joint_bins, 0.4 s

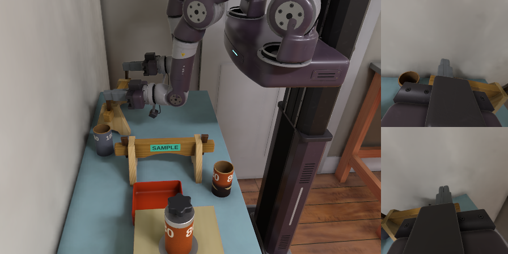R joints 2 45 84 60 9 -93 6, 480 -236 164, 98 -18 -11, -19 -98 -8, 0. L joints -32 49 80 43 20 -76 2, 524 -11 162, 97 -21 -12, -20 -98 8, 0. Torso joints 894. Base. Camera 381 890 644, -11 -82 -56, -99 11 4

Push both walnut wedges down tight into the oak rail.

128 131 127 126 128 130 129 14 128 130 127 127 128 129 129 1 128 128 128 128
